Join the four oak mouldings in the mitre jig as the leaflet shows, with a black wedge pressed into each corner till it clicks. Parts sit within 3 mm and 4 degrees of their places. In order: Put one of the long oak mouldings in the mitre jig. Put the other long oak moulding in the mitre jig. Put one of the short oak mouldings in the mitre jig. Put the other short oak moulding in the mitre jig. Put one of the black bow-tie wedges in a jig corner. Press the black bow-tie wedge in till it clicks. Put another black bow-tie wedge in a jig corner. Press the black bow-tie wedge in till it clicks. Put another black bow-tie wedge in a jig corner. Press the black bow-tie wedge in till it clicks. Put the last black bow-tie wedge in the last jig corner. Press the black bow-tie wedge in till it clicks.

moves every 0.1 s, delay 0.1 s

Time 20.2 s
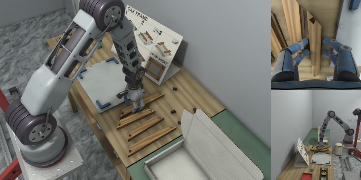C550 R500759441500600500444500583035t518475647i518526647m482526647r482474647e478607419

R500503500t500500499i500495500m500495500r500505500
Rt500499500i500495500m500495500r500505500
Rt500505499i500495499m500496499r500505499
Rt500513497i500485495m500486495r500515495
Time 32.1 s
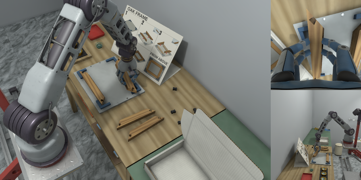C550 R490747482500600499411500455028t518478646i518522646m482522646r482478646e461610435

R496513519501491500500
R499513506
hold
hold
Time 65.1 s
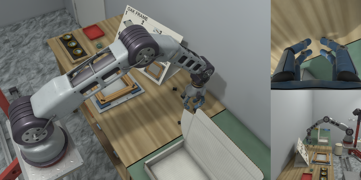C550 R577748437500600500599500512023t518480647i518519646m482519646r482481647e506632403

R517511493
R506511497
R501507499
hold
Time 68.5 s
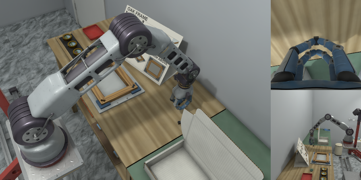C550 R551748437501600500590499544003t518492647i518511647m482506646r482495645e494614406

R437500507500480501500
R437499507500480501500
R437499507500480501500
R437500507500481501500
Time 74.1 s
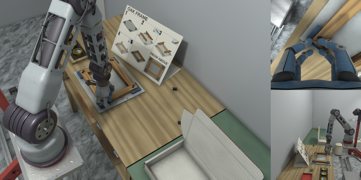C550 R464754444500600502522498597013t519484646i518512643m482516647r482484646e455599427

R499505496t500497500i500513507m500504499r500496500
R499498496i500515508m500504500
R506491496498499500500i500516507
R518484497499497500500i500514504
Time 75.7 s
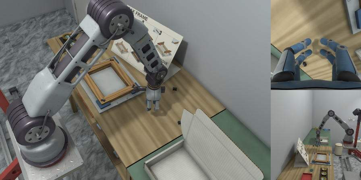C550 R529748434499600500490499600023t519481646i518520647m482519647r482480646e488607405

R560500488500491499500
R557500481500493499500
R551501475500495499500
R542503474500496500500
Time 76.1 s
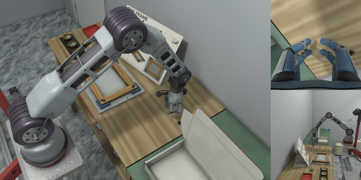C550 R553748428500600500479500598023t519481646i518519647m482519647r482480646e498615400

R530507479
R516511488
R506512496
hold
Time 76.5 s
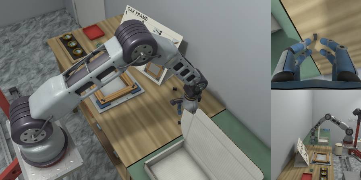C550 R563751422499600500476499597023t519481646i518519647m482519647r482480646e503621396

R500502500
hold
hold
R500505500
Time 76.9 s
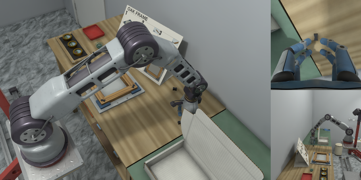C550 R564752421500600500476500597023t519481646i518519647m482519647r482480646e503621396

R500511500
R500516500500499500500
R500517500t500501500i500497500m500498500r500501500
R500516500t500504500i500494500m500495500r500504500
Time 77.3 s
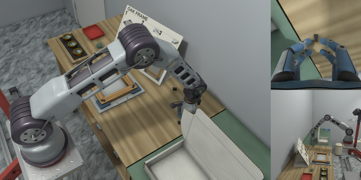C550 R564756421500600500476500597023t519481646i518519647m482519647r482480646e505625397

R500513500m500495500
R500507500t500504501i500494500m500495500r500504501
Rt500504501i500494500m500495500r500504501
Rt500505500i500494500m500495500r500505500
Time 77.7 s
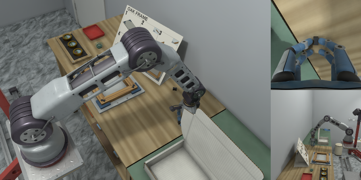C550 R564761421500600500475500597012t519485647i518513647m482514647r482484647e506627398

Rt500506500i500494500m500495500r500506500
Rt500502500i500498500m500494500r500506500
R500499500t500501499i500499499m500494500r500506500
R500493500r500506500
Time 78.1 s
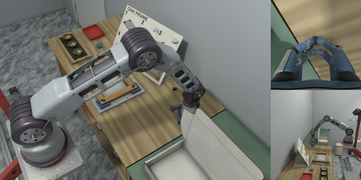C550 R564760421500600500475500597007t519488648i518510648m482507647r482491647e506627398

R500486500t500508497i500490496m500495497r500506497
R500479500t500512496i500484494m500489494r500511494
R500478500t500514494i500480491m500485491r500515491
R500484500
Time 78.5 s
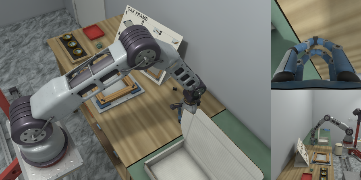C550 R564754421500600500475500597004t519490647i518509647m482505646r482494646e504622397

Ri500480490
hold
hold
R500493501
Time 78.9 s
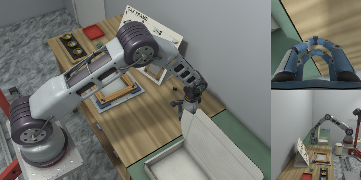C550 R564752421500600500475500597003t519490647i518509647m482505645r482494646e503621396

R497486505500501500500
R487487516500502500500
R476494528500504500500
R467499540500505500500
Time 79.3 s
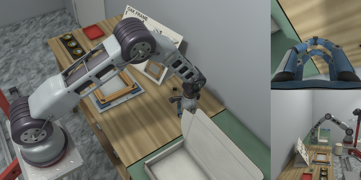C550 R557748429500600500479500598003t519490647i518509647m482505645r482494646e500617399

R462500545500505500500
R459500548500505500500
R459499548500506500500
R459500548500506500500
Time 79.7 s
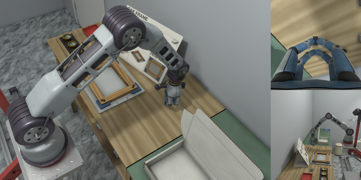C550 R543747446500600500486500599003t519490647i518509647m482505645r482494646e491614411

R460501548500506500500
R460500548500506500500
R460500548500506501500
R459500548500506501500
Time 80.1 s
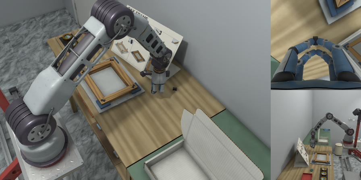C550 R526748465500600500494500600003t519490647i518509647m482505645r482494646e481614422

R460500549500506500500
R459500548500506500500
R460500548501506500500
R460500548501506500500
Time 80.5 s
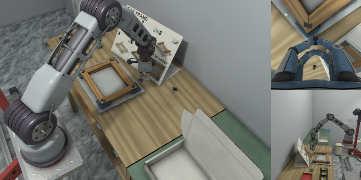C550 R508748487500600500504500600003t519490647i518509647m482505645r482494646e471616433

R460500548501506500500
R459500548500505501500
R459500548500505501500
R460500548500506500500
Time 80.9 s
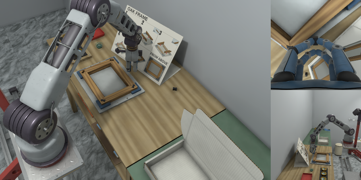C550 R493748503500600500510500599003t519490647i518509647m482505645r482494646e461621443

R461500546501506500500
R465501542501505500500
R470502535500504500500
R480506523500503500500
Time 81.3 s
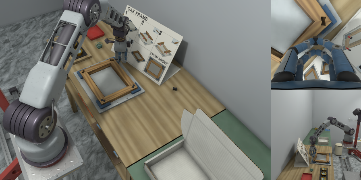C550 R477748522500600499518501598003t519490647i518509647m482505645r482494646e452627451

R490510512
R497508504
hold
hold
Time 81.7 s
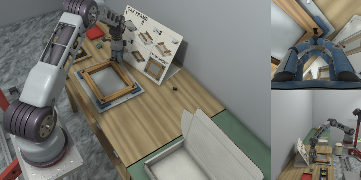C550 R476751523500600500519500598003t519490647i518509647m482505645r482494646e450631453

hold
R495501501
R490501503
R487501504
R488501503
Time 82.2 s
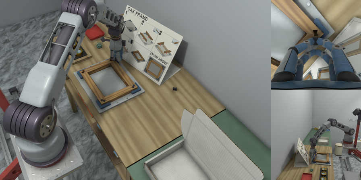C550 R473751524500600500519500598003t519490647i518509647m482505645r482494646e449631454

R492502502
R496503501
R500503500
R500503500
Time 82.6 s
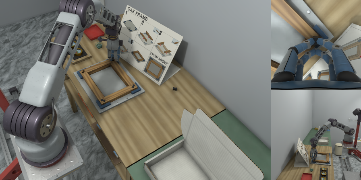C550 R470752525500600500519500598003t519490647i518509647m482505645r482494646e448631454

R500503500
R500503500
hold
hold
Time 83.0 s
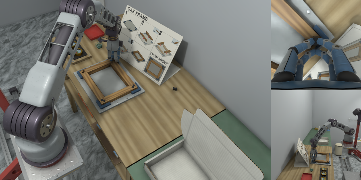C550 R470753525500600500519500598003t519490647i518509647m482505645r482494646e448632454

hold
Rt500509496i500485493m500490495r500511495
R500499500t500503499i500495498m500496499r500504499
Rt500499500i500501500m500501500r500499500
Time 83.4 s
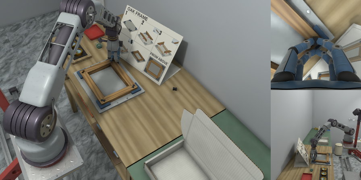C550 R470753525500600500519500598004t519489647i518509647m482505646r482494646e448632454

hold
hold
Rt500499500i500500499m500501500r500499500
R500499500t500497500i500503500m500503500r500497500
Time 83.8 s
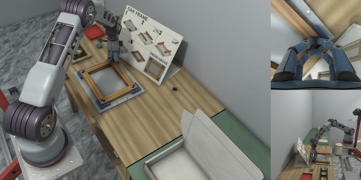C550 R470753525500600500519500598007t519488647i518511647m482507646r482492646e448632454

R500497500t500494499i500507499m500507500r500493500
R500493501i500506499m500507500
R501491503t500499500i500503500m500506501
R502492507r500497500
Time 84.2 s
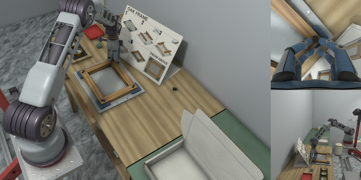C550 R471750525500600500519500598018t519483647i518517647m482514646r482486646e448630454

R502497510
R501503509i500499500m500501500
R501507506
R501511502
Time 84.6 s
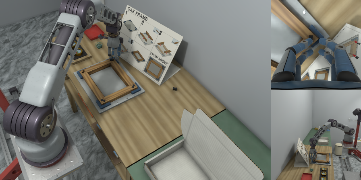C550 R471751529500600500519500598016t519484647i518516647m482515647r482484646e448634455

R500512500
R500512499
R500514499
R500513500
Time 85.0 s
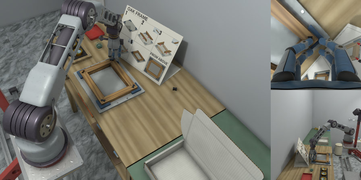C550 R471753528499600500519500598015t519485645i518516647m482516647r482484646e448636456

hold
R500512500t500498502
hold
hold
R500505500t500493503i500503500m500504500r500496501
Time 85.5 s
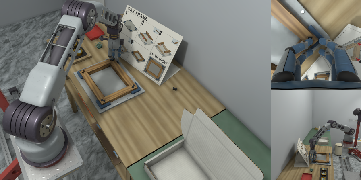C550 R471753529499600499519501598015t519485645i518516647m482516647r482484646e448636456

R501497498
R506489491t500492502r500497500
R513482481501499499500
R522485468t500500499
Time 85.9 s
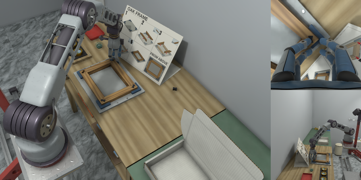C550 R473749525500600500518500598026t519477648i518519647m482519647r482481646e449631453

R529493457500499500500t500503499
R534499452500499500500
R535500452
R537500453
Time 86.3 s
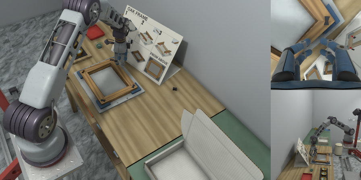C550 R486748507500600501517499599023t519480647i518519647m482519647r482481646e457621445

R538500454499501500500
R539500455499503500500
R540500456499504500500
R543500458500504500500
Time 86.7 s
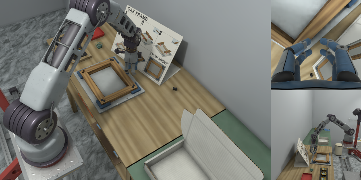C550 R500748491500600500520500598023t519480647i518519647m482520647r482481646e467616436

R545500461500504499500
R547500464500505499500
R549500468499506500500
R552500472499506500500
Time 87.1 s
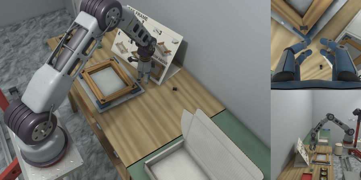C550 R519747476500600501526499597023t519480647i518519647m482520647r482481646e478616427

R554501475500505500500
R555500477500505500500
R555501480500504500500
R553500494500499499500
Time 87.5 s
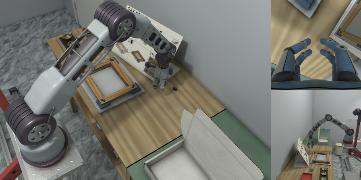C550 R541748466499600500533500594023t519480647i518519647m482520647r482481646e490622421

R550501510500494499500
R540502523500489499500
R528505526500488500500
R515509520500492499500
